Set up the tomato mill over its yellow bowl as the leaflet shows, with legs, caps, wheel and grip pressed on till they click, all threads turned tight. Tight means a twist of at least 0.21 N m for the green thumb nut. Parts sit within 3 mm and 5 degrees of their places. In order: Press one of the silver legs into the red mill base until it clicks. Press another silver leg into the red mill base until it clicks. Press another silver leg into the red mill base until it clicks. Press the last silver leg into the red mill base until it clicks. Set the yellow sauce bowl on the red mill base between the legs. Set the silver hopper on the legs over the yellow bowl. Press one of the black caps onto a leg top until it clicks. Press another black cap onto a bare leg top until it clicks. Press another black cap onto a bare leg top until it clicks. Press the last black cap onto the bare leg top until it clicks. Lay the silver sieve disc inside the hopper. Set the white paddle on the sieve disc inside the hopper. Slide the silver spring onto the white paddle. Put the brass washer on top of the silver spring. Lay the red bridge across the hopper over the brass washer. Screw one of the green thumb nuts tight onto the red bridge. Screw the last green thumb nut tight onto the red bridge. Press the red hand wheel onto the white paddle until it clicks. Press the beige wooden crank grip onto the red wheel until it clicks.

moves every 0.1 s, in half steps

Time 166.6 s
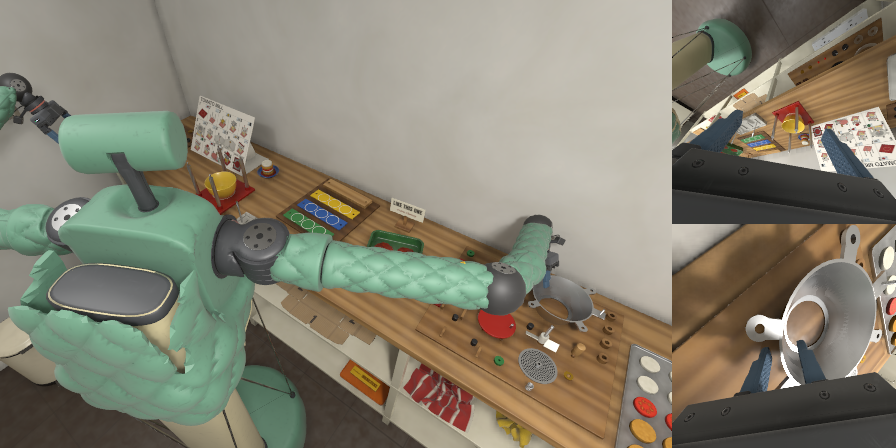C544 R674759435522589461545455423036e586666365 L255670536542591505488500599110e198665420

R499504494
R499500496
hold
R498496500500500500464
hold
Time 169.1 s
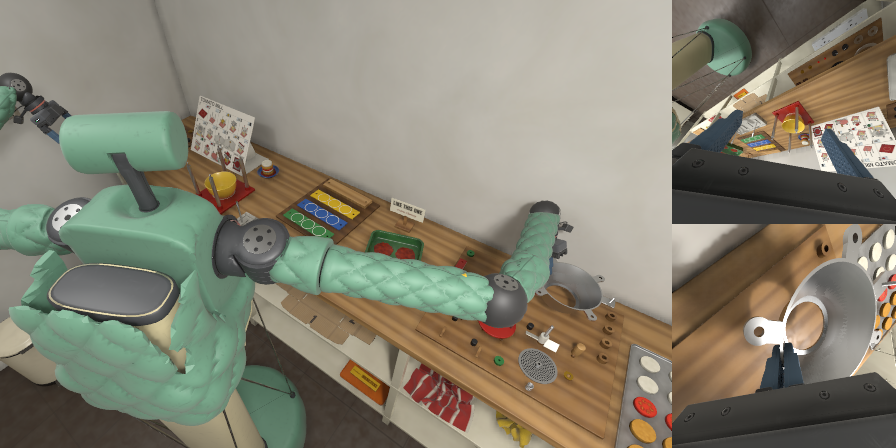C544 R672742435524589461546454424004e584667358 L255670536542591505488500599110e198665420

R446482521498484498500
R429478528498480500500e492508472
R415476535498476500500e491514474
R403474541498472500500
R400474544498470500500
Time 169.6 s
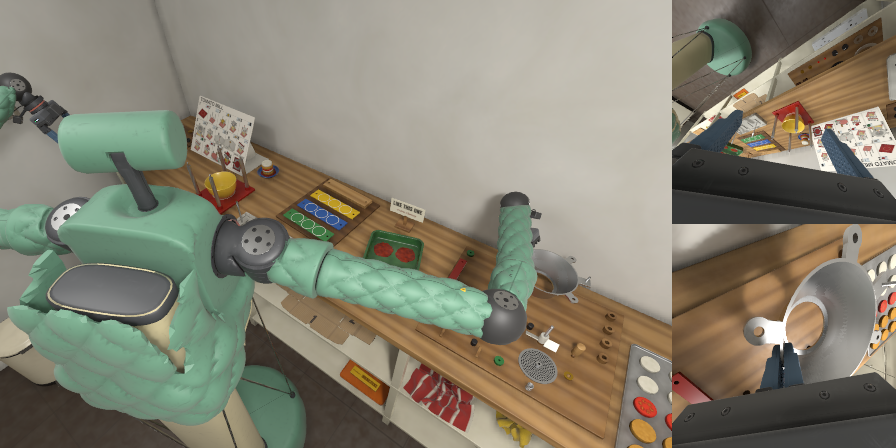C544 R652737444532589467561454436004e582670350 L255670536542591505488500599110e198665420

R397476543498468500500
R396472545498468500500e495504485
R399474544498468500500e499504496
R396472545498468500500e500504500
R397474543498470500500
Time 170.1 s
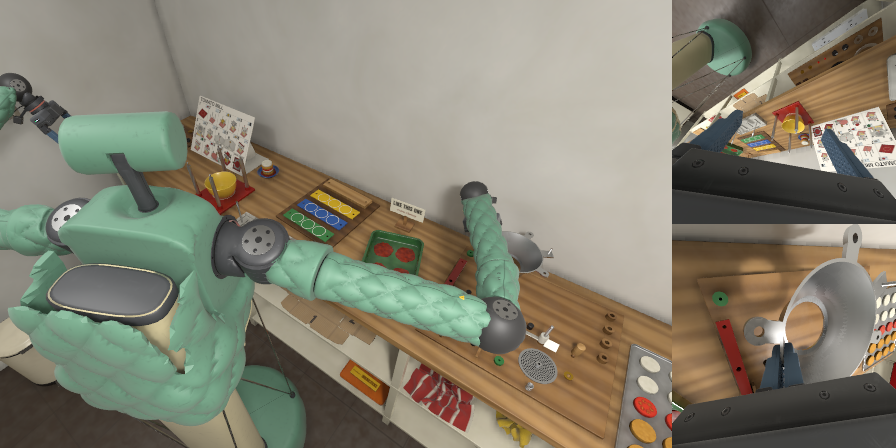C544 R628732456539589476576454455004e580671345 L255670536542591505488500599110e198665420

R399474542498472498500
R399474544498472498500
R401476542500472500500e508496522
R398476546500470500500e509496524
R396476545498470498500e512492531
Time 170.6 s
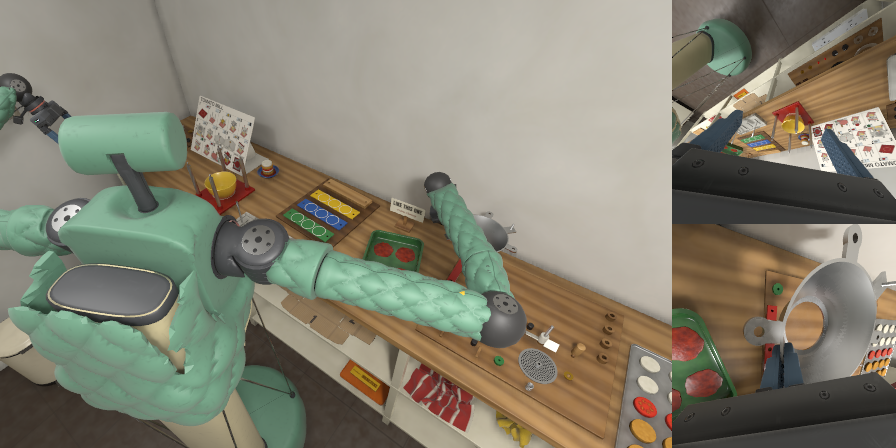C544 R601727467544589488586454476004e581670348 L255671536542591505488500599110e198666420

R394476545498468498500e512488537
R397480543498468500500
R399480544500470500500
R399480544500470498500
R396478545500470498500
